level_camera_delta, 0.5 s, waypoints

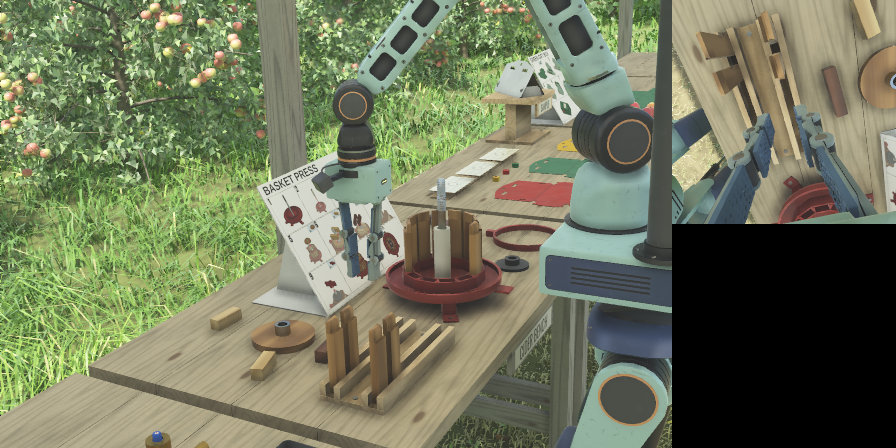R 16 509 1332, 0 100 0, -86 0 51, 27. Base. Camera 1509, -2 31 95, 100 6 0

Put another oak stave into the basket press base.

R468518461499501499500 B500500500
